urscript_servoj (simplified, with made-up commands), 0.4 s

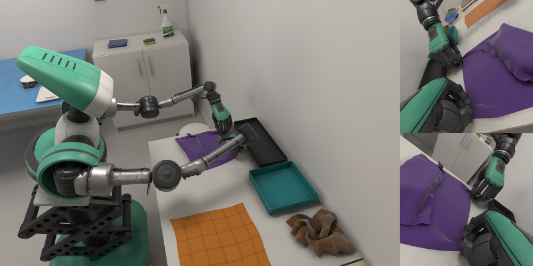R joints 98 13 -56 39 92 -83 -65, 706 -71 13, 0 0 -100, 8 100 0, 8, tips 16 40 120, 21 62 124, 4 65 124, -13 65 122, -28 67 109. L joints 83 15 -29 59 66 -91 -52, 691 110 13, -1 0 -100, -26 97 0, 7, tips 17 -41 120, 21 -62 123, 4 -65 124, -12 -65 121, -28 -67 109. Torso joints 87. Base. Camera 403 -846 802, 15 77 -63, 97 -24 -5
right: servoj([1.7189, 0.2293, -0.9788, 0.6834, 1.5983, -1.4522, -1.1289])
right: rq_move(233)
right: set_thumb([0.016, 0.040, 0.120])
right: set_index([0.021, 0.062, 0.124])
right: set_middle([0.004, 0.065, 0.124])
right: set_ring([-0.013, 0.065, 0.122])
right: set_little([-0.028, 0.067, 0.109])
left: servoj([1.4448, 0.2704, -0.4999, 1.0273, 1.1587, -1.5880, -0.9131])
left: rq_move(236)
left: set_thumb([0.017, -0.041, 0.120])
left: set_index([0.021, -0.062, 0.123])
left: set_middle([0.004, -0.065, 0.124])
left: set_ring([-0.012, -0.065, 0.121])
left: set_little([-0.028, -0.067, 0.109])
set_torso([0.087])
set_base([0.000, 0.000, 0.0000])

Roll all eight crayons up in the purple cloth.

right: servoj([1.7199, 0.2172, -0.9799, 0.6741, 1.5940, -1.4464, -1.1264])
right: rq_move(255)
right: set_thumb([0.017, 0.054, 0.115])
right: set_index([0.020, 0.051, 0.121])
right: set_middle([0.004, 0.059, 0.122])
right: set_ring([-0.013, 0.061, 0.122])
right: set_little([-0.028, 0.062, 0.109])
left: servoj([1.4489, 0.2620, -0.5044, 1.0182, 1.1537, -1.5833, -0.9114])
left: rq_move(255)
left: set_thumb([0.018, -0.055, 0.116])
left: set_index([0.020, -0.052, 0.121])
left: set_middle([0.004, -0.057, 0.123])
left: set_ring([-0.012, -0.061, 0.121])
left: set_little([-0.028, -0.062, 0.109])
set_base([0.000, 0.000, -0.0001])
